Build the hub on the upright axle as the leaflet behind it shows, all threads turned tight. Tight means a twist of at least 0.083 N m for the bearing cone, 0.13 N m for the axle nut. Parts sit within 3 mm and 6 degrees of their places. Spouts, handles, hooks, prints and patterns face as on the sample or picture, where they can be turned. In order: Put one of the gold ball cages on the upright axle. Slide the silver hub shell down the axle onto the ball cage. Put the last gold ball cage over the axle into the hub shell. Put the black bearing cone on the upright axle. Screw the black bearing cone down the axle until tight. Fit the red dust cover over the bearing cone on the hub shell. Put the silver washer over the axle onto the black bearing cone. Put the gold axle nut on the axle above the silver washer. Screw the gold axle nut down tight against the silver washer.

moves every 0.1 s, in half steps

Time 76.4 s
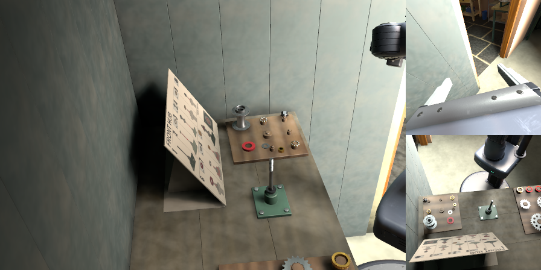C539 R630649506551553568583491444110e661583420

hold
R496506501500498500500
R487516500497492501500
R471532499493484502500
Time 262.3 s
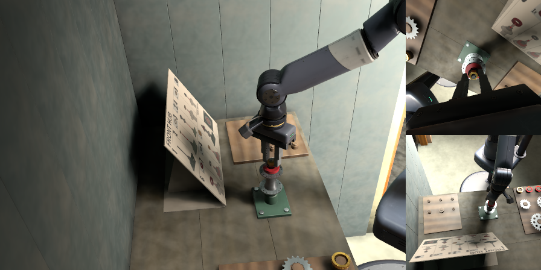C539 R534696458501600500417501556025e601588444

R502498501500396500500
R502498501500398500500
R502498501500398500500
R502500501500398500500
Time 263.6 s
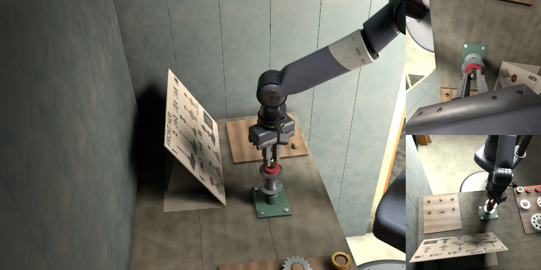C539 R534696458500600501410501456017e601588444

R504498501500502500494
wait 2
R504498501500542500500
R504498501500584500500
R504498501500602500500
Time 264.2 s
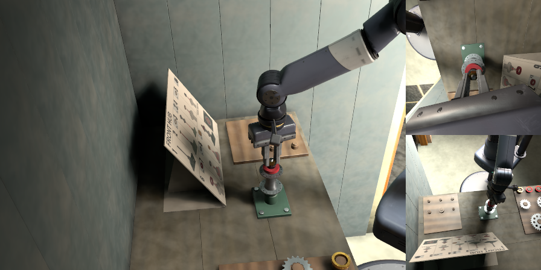C539 R534696457501600500401501484019e601588444

R504498501500602500500
R504498501500604500500
R504498501500596500500
R504498501500560500500
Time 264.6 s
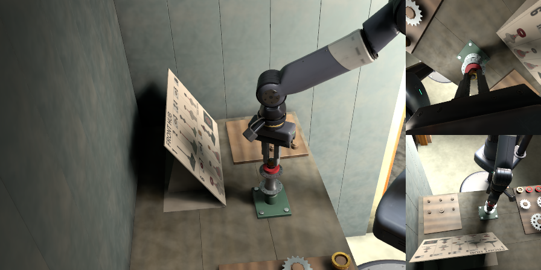C539 R534696458501600500417501556018e601588444

hold
hold
hold
R502498501500502500512
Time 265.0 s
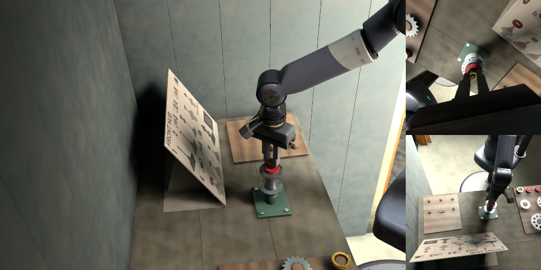C539 R534696458501600500422501562018e601588444

hold
hold
hold
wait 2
R502488501
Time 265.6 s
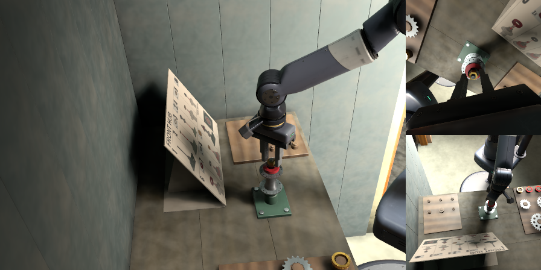C539 R534696458501600500422501563030e601588444

R504470499
R509446499
R516430497500500500530
R542436492
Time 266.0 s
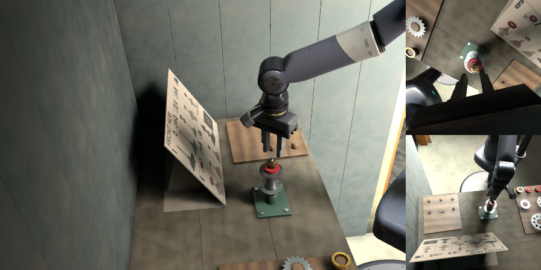C539 R536685457501600500422501563030e608585442

R569454488
R582470486
R578482485
R560490487
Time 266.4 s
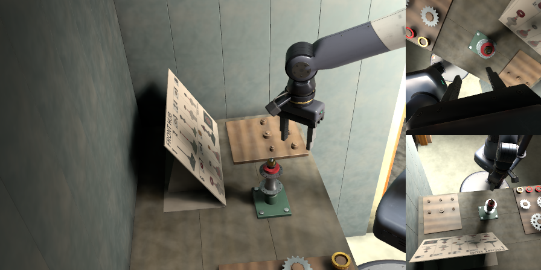C539 R551678454501600500422500563060e625580439

R538494493
R517496499
hold
hold
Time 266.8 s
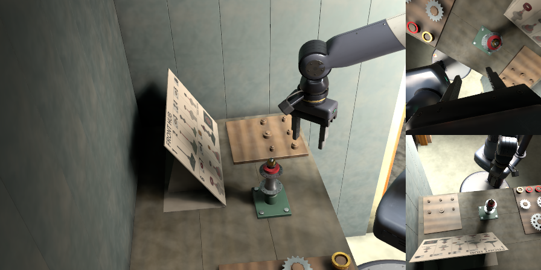C539 R556677453501600500422501563060e630580438

hold
R502500501
hold
hold
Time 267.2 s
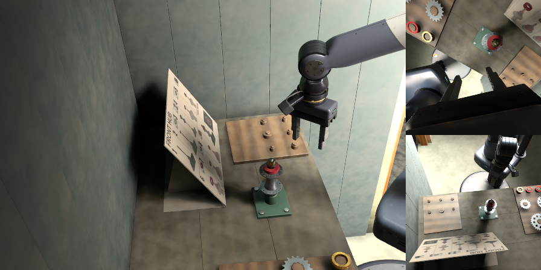C539 R556677453501600500422501563060e629580438

hold
hold
hold
hold
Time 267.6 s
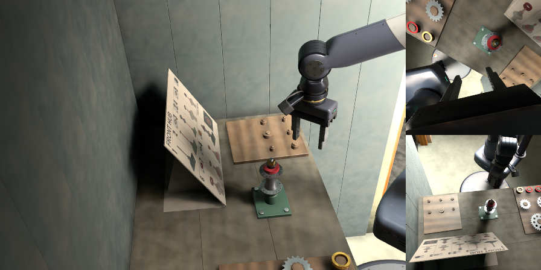C539 R556677453501600500422501563060e630580438

done
